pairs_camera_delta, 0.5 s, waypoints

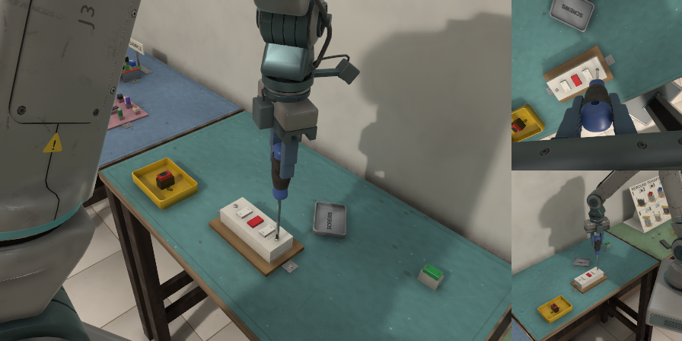R 41 -12 631, -1 79 61, 33 58 -74, 31. Base. Camera 589, 2 -79 -61

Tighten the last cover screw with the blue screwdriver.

position x=+1 y=+3 z=+2 rotation rx=-1.0 ry=+50.1 rz=+38.5 grip=-9 | base forward=+0 left=+0 turn_left=+0.0
